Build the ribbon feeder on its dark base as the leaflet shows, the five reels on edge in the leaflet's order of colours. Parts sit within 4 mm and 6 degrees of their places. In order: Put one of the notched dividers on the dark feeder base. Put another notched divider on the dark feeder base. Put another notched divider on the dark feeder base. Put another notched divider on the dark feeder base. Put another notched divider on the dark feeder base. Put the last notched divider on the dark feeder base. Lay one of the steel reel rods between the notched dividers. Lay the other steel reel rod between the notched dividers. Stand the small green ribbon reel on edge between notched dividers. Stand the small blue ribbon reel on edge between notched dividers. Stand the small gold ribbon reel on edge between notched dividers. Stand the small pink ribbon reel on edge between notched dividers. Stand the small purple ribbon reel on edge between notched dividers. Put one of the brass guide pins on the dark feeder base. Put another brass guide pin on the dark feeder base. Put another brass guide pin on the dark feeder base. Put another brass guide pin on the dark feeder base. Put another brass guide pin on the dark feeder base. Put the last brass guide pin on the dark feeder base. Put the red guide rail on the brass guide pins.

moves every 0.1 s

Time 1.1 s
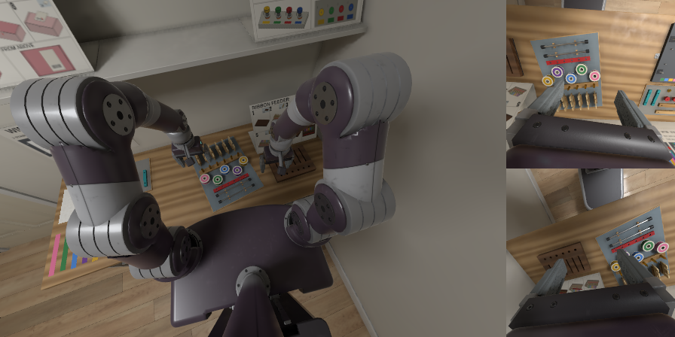C562 R517655334500600500402500480094e528539299 L437651340500600500402500479094e440542293 E488562

R500499499 L500499499
R506499499
R516499499
R529500499
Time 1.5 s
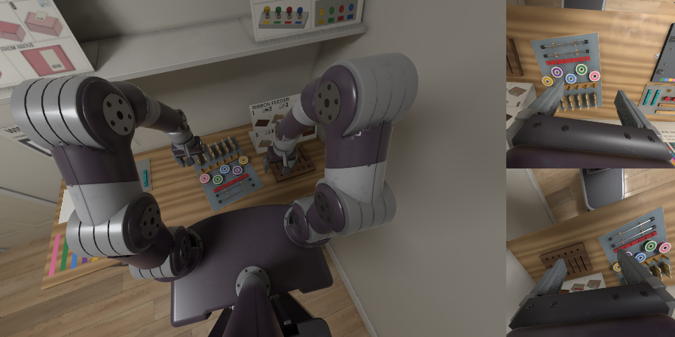C562 R522655334500600500402500480094e530539298 L437651340500600500402500479094e441542293 E488562

R539500499
R545499499
R547499499
R546499499
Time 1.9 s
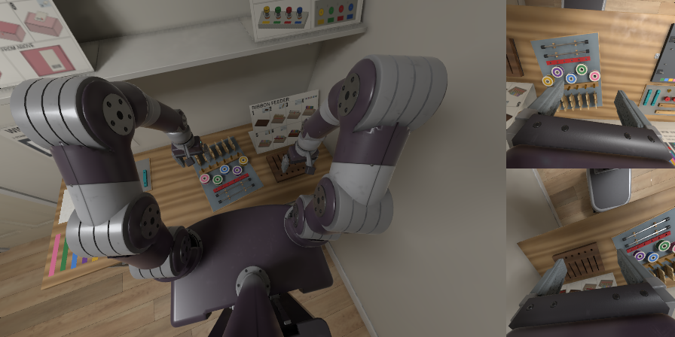C562 R541655334499600500402499480094e537539298 L437651340500600500402500479094e440542293 E488562

R544499499
R536499499
R526499499
R515500499
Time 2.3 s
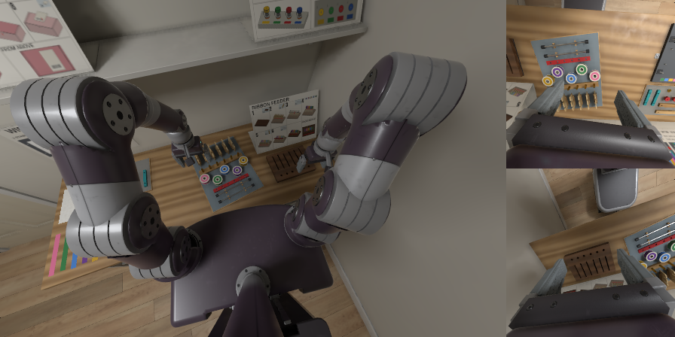C562 R555655334499600500402499480094e543539299 L437651340500600500402500479094e440542293 E488562

hold
R501499499
hold
hold
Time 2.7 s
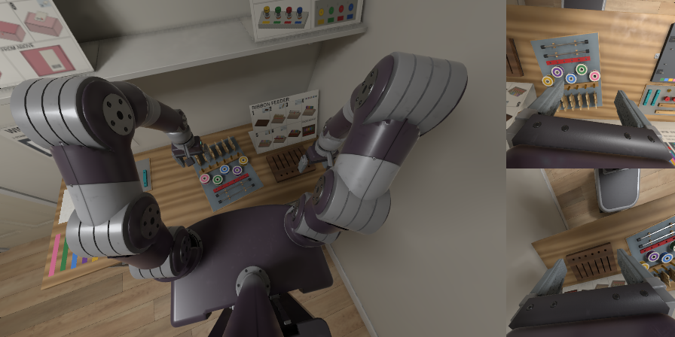C562 R556655334500600500402500480094e543540299 L437651340500600500402500479094e440542293 E488562

hold
hold
R499498499
hold
R500499498
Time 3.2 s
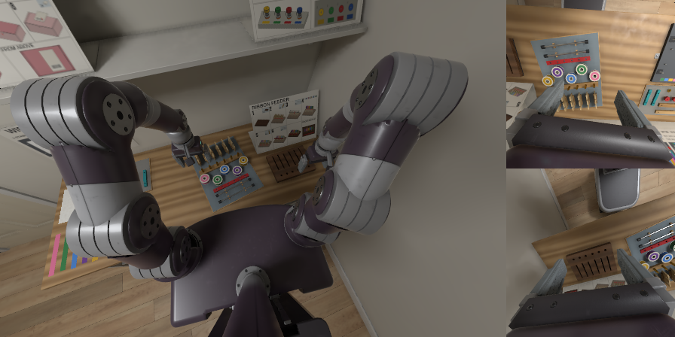C562 R555655334500600500402500480094e543539299 L437651340500600500402500479094e440542293 E488562

hold
hold
B500499499
B499491492
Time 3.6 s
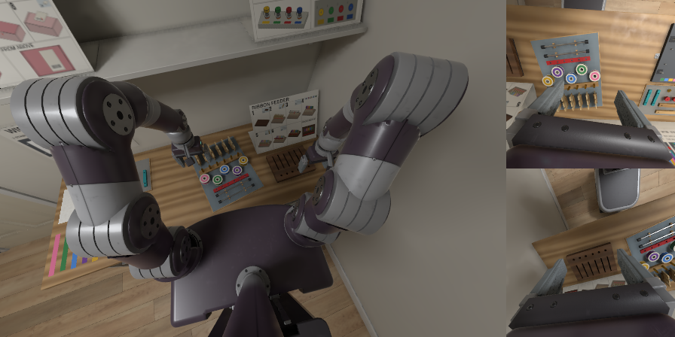C562 R556655334500600500402500480094e543539299 L437651340500600500402500479094e440542293 E488562

B496478480
B493465468
B491454458
R507501499 B489446452
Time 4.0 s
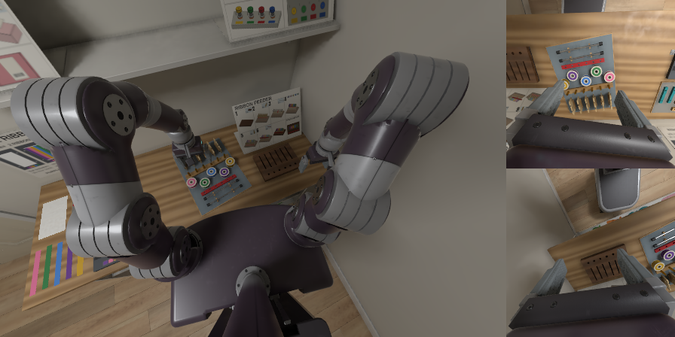C562 R557655334501600500402500480094e546539299 L439651340500600500402500479094e443542293 E488562

B488443449
B489445450
B490451454
B492460463
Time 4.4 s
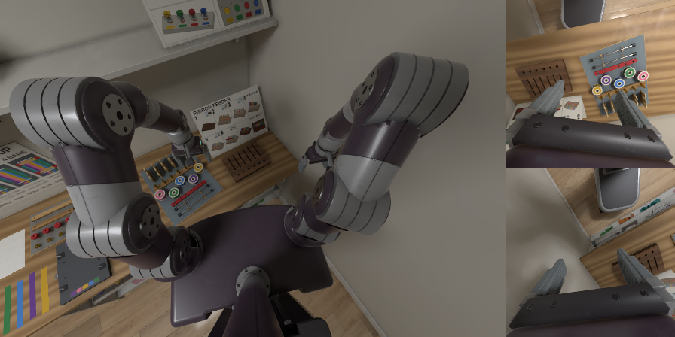C562 R555655334500600500402500480094e542539298 L436650339499600500402499479094e439542293 E488562

B495472475
B498486487
hold
hold
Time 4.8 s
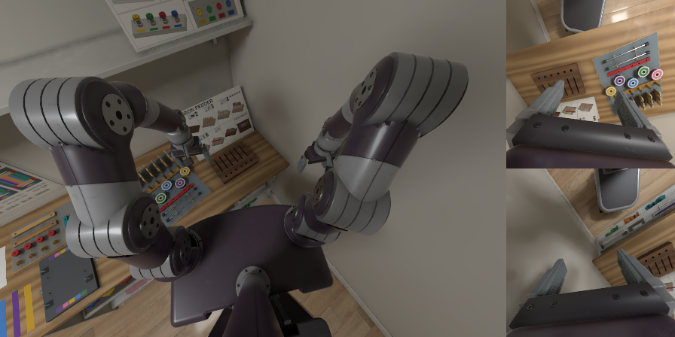C562 R554655334500600500402500480094e540539298 L435650340499600500402499479094e437542293 E488562

hold
hold
hold
hold
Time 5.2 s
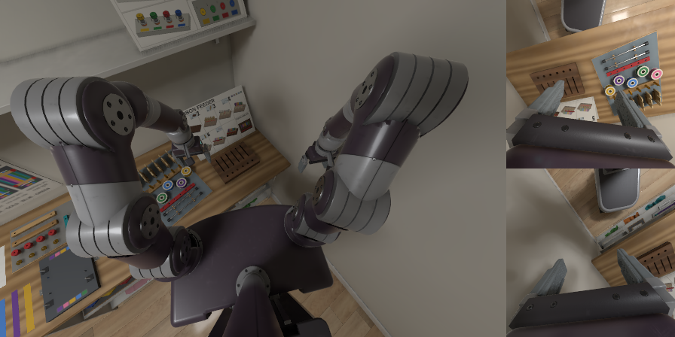C562 R556655334500600500402500480094e543539299 L437651340500600500402500479094e440542293 E488562

hold
hold
hold
hold
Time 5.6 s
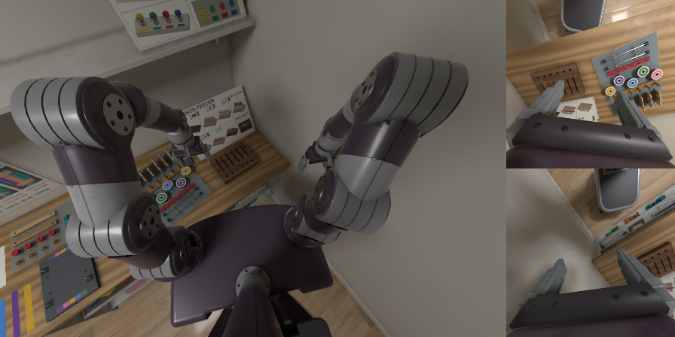C562 R556655334500600500402500480094e543539299 L437651340500600500402500479094e440542293 E488562

E512499
E539496
E572493
E596491
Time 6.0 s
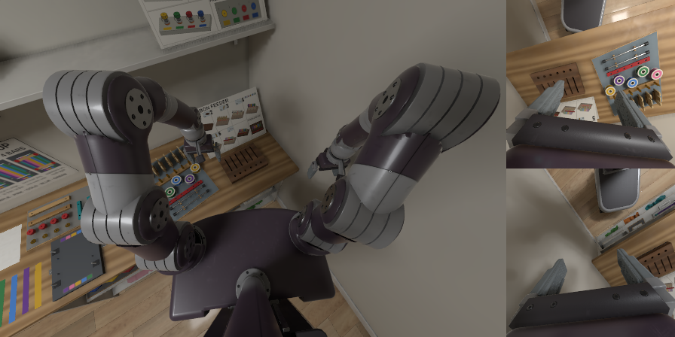C561 R568655325500600500400500493094e551540291 L452651346500600500400500493094e448542300 E496561

E603491
E589492
E559495
hold
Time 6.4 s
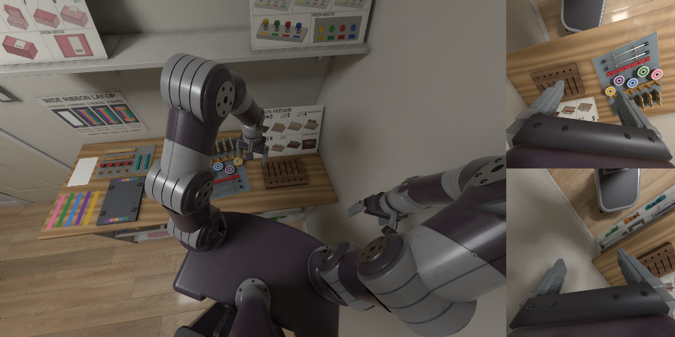C559 R597655289500600500405500532094e568540265 L497651354500600500405500532094e476543312 E519559

hold
hold
hold
hold
hold
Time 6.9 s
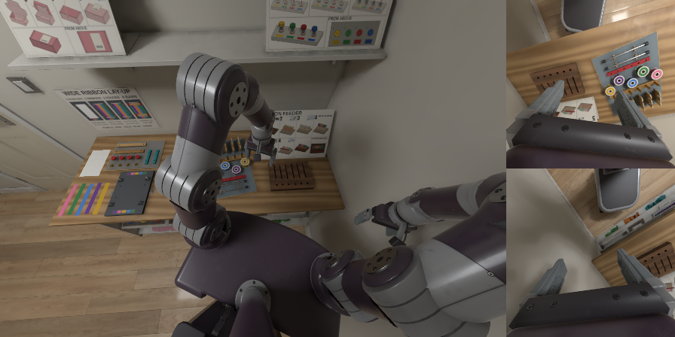C559 R599655285500600500407500536094e569540262 L502651354500600500407500536094e480543313 E521559

L495503509503498501460
L491507520506495502460
L487511531509493504460
L483514540512491505469
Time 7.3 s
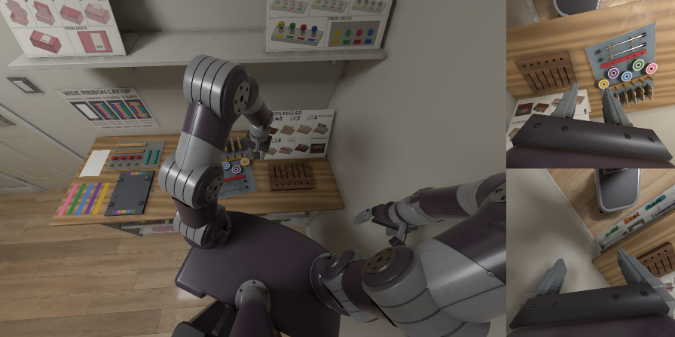C559 R599655285500600500407500536094e569540262 L498655365495599510404492528031e480545317 E521559

L481517545514490504500
L481518546515490503500
L481519546515490503500
L481520545515490502500
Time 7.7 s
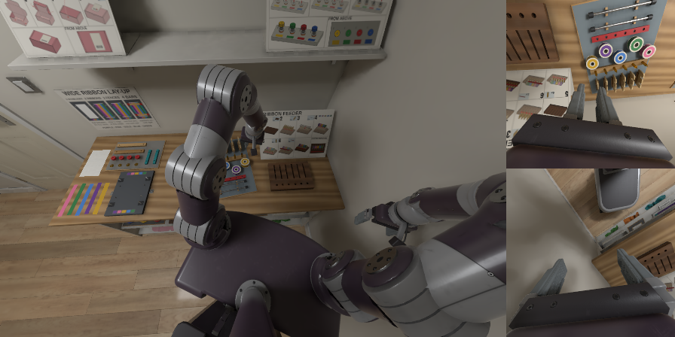C559 R599655285500600500407500536094e569540262 L490664385487595528402484510024e481554327 E521559

L482522544515491500500
L482523544514492499500
L482524543514492499500
L483524542513493498500
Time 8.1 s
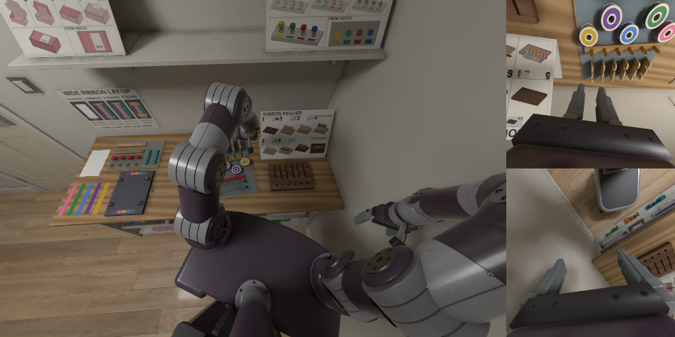C559 R599655285500600500407500536094e569540262 L483674402484589543401484496024e479568336 E521559

L484525541512493497500
L484527541512494496500
L485527540511495496500
L485528539510495496500
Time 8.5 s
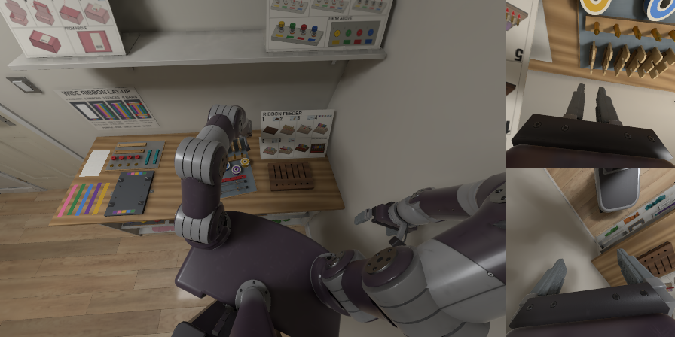C559 R599655285500600500407500536094e569540261 L477686420484582555402491485024e476587343 E521559

L485528538510495496500
L486528535509496495500
L490527524506498497500
L495524511504499499500
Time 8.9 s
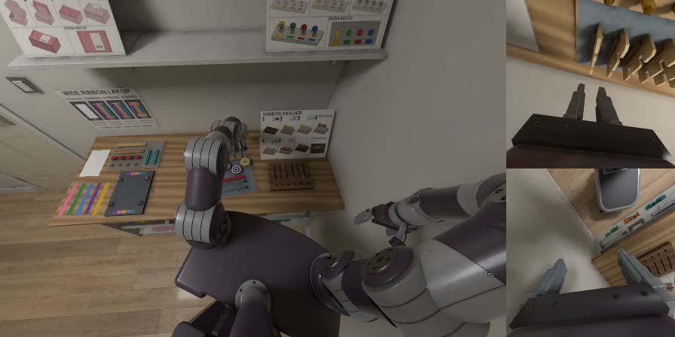C559 R599655284500600500407500536094e569540261 L471701435485577562402499478024e472607348 E521559

L498519503
L500513500
L500507500
hold
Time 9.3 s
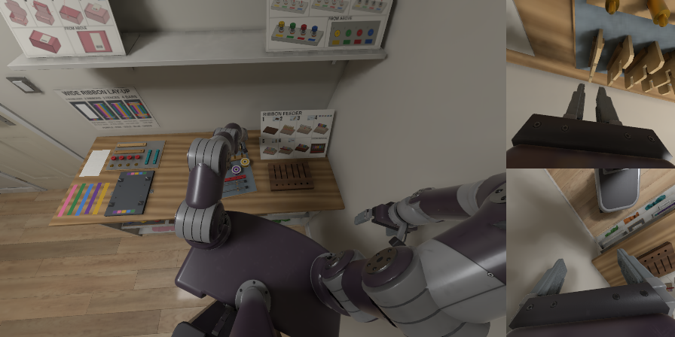C559 R599655284500600500407500536094e569540261 L471706436485576563402499478024e472615348 E521559

hold
hold
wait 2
L500498498
hold
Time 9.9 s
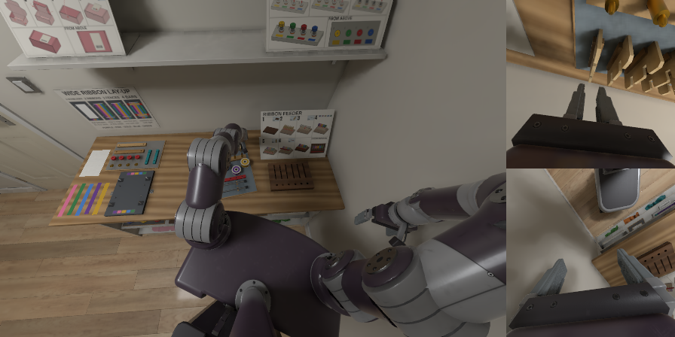C559 R599655284500600500407500536094e569540261 L471706436485576563402500478024e472615348 E521559

hold
hold
L500506498
L501513497
L501517497
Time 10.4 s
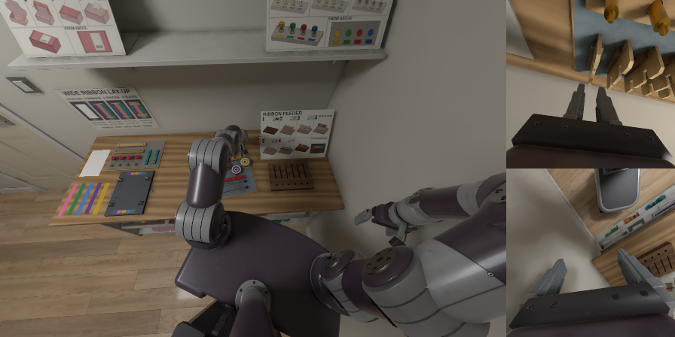C559 R599655285500600500407500536094e569540261 L471709435485576563402500478024e472618348 E521559

L500517498
L500514499
L500509499
L500504498
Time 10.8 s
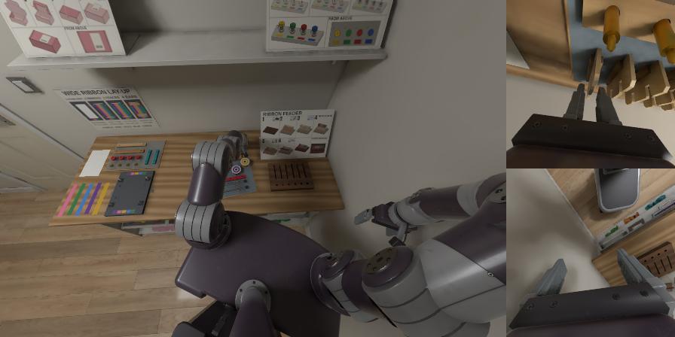C559 R599655284500600500407500536094e569540261 L471716435485576563403499478024e472625347 E521559

L500500499
hold
hold
L499499499500500500476
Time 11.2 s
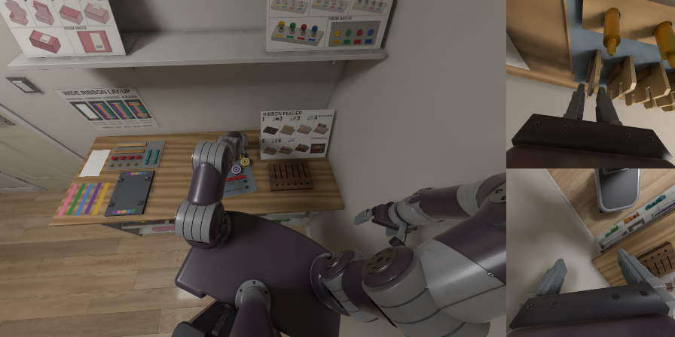C559 R599655284500600500407500536094e569540261 L471716435485576563402500478024e472625347 E521559

hold
hold
hold
L499497499
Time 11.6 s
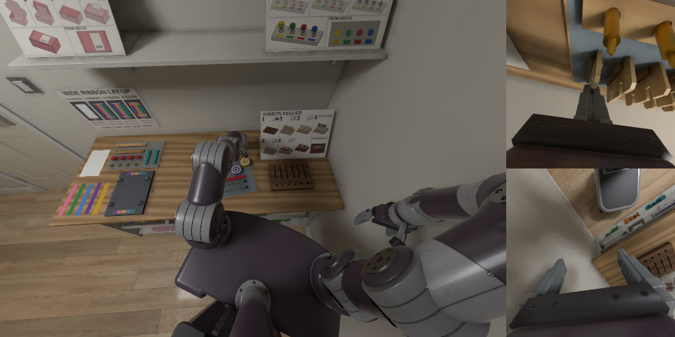C559 R599655284500600500407500536094e569540261 L471716435485576563402500478005e472625347 E521559

L499488499
L500477498
Re500501501 L504469491497500499500e503460504
L510467482493501498500
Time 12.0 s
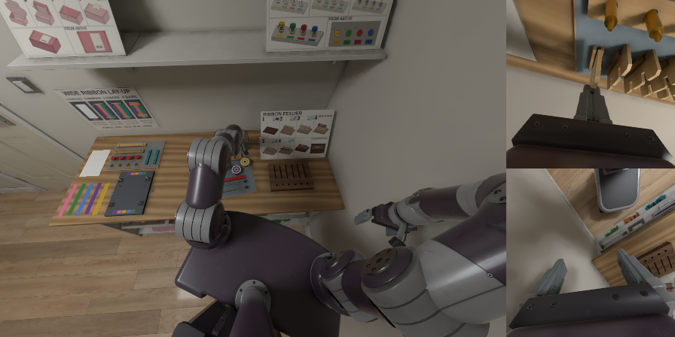C559 R599656284500600500407500536094e569540261 L472708433486577563402500478005e472616347 E521559

L517476470488501498500
L524488459484502497500
L529494454483502497500
L533496454484502497500
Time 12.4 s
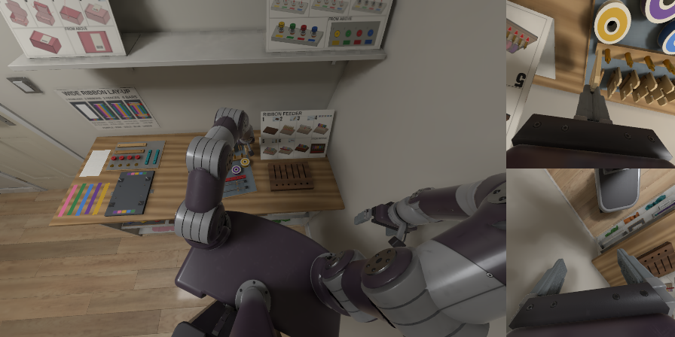C559 R599656285500600500407500536094e569540261 L484701416491590544402499481005e478596350 E521559

L536497456486503497500
L539497460489503498500
L542497464493503498500
L544497467495502499500
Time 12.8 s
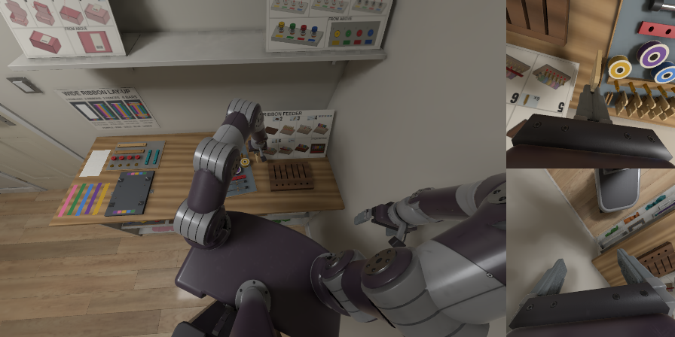C559 R599656285500600500407500536094e569540261 L501700400495595532401500485005e488587348 E521559

L546497471498502499500
L548497475501503500500
L548497479503503500500
L549497482504502500500
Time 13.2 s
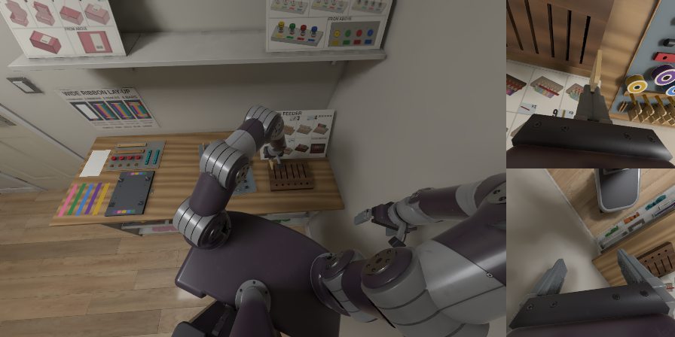C559 R599656285500600500407500536094e569540261 L523699390495594534401499488005e501587340 E521559

L550497486506502500500
L550497488508502500500
L550497490510502500500e528514480
L550497492511503500500e529516481
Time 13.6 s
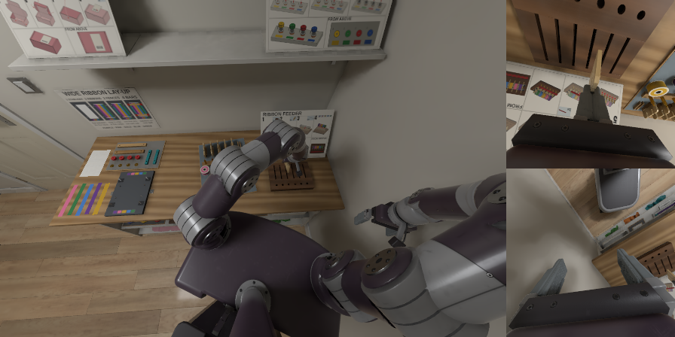C559 R599656285500600500407500536094e569540262 L545698385495589546400500491005e514592330 E521559

L551497494512503500500
L551497496512502501500
L549499496512502501500
L544505496511502500500
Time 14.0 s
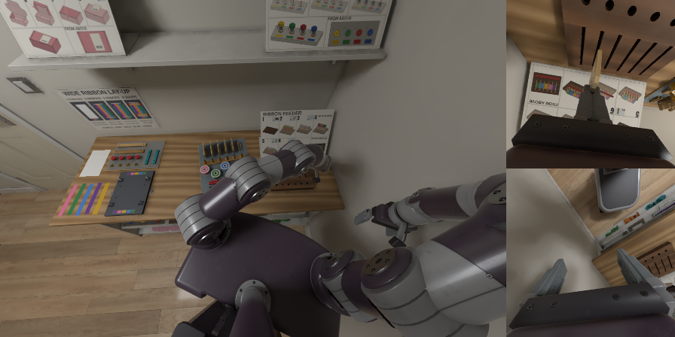C559 R598656285500600500407500536094e568540261 L567698383495580560400499494005e525603322 E521559

L527515498508502499500
L509523500
L500521500
L498516500
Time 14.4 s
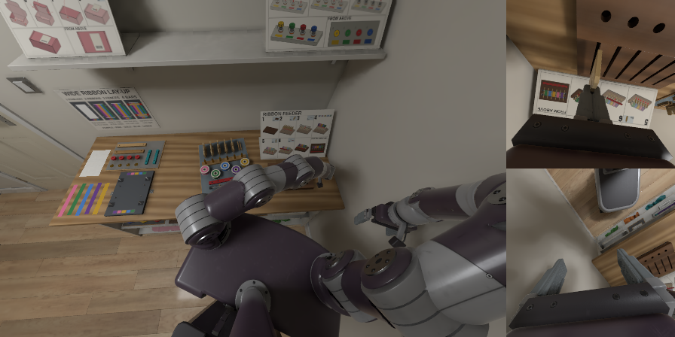C559 R598656285500600500407500536094e568540261 L572706383496577564400500495005e528617319 E521559

L498508500500500500500
hold
L499499499
hold
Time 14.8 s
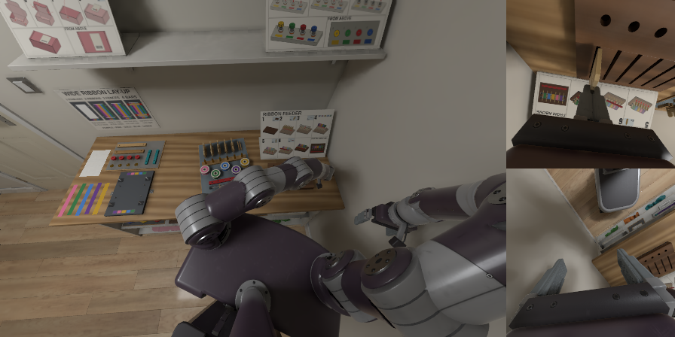C559 R598656285500600500407500536094e568540261 L572708383496577564400500495005e528619319 E521559

hold
hold
L498499500
hold
L498499500
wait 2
